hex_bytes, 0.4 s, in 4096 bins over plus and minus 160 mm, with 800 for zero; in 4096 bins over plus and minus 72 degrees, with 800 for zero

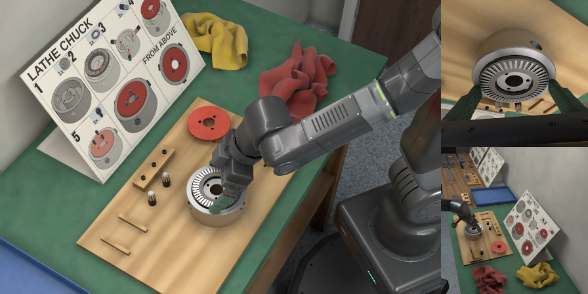R -17 1068 702, -43 90 0, 0 0 -100, 102. Camera 1147, -1 80 60, 100 1 0

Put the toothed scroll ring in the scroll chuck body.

7FF7C57A580C8088135D1
